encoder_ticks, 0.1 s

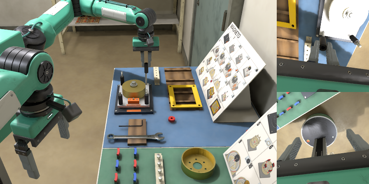R joints 109 40 -81 125 -66 99 -92, 403 -130 285, 0 0 -100, 0 -100 0, 110. L joints 63 98 -63 112 93 -88 -58, 404 577 131, 1 0 -100, -95 -31 -1, 17. Torso joints 579. Base. Camera 730 -471 731, -27 78 -57, 95 32 -2
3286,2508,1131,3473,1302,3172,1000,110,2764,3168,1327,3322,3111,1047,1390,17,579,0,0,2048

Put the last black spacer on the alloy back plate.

3286,2508,1131,3473,1302,3172,1000,110,2763,3171,1326,3322,3111,1049,1388,0,579,0,0,2048
